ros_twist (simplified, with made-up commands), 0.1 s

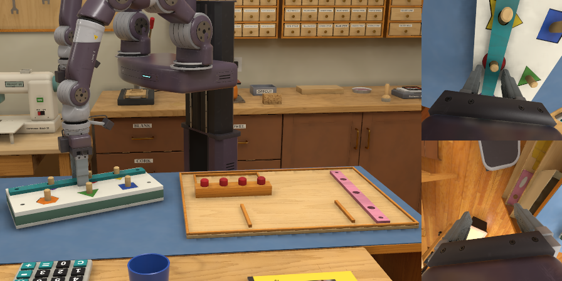R 324 -133 167, 0 0 -100, 0 100 0, 94. L 469 266 55, 0 0 -100, 15 99 0, 44. Base. Camera 925 1455 501, -57 -77 -27, -80 60 0

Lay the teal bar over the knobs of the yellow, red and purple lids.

right_twist: {linear: {x: 0.000, y: 0.000, z: 0.000}, angular: {x: 0.00, y: 0.00, z: 0.00}}
right_gripper: {position: 0.094}
left_twist: {linear: {x: 0.009, y: 0.006, z: 0.054}, angular: {x: 0.00, y: 0.00, z: 0.00}}
left_gripper: {position: 0.044}
cmd_vel: {linear: {x: 0.000, y: 0.000}, angular: {z: 0.00}}
